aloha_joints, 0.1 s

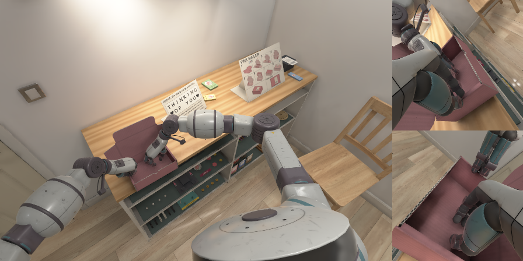R joints 106 38 -86 88 105 -55 -52, 776 -45 873, 11 2 -99, -2 100 2, 25, tips 20 36 152, 29 80 154, 6 83 155. L joints 126 49 -107 101 113 -42 -56, 748 119 941, 27 0 -96, 3 100 0, 0, tips 19 -51 152, 30 -70 156, 6 -66 154. Torso joints 416. Base. Camera 137 139 1839, 54 -38 -75, -59 -81 -1
[2.206, 0.849, -1.868, 1.759, 1.968, -0.737, -0.984, 0.00, 0.019, -0.051, 0.152, 0.030, -0.070, 0.156, 0.006, -0.066, 0.154, 1.851, 0.662, -1.497, 1.528, 1.834, -0.958, -0.911, 0.21, 0.020, 0.036, 0.152, 0.029, 0.080, 0.154, 0.006, 0.083, 0.155, 0.416, 0.000, 0.000, 0.000]

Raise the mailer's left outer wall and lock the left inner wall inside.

[2.245, 0.884, -1.847, 1.758, 2.017, -0.790, -1.028, 0.00, 0.019, -0.049, 0.152, 0.030, -0.069, 0.154, 0.006, -0.067, 0.154, 1.842, 0.659, -1.506, 1.520, 1.824, -0.955, -0.927, 0.25, 0.021, 0.032, 0.153, 0.029, 0.082, 0.155, 0.006, 0.083, 0.155, 0.414, 0.000, 0.000, 0.001]
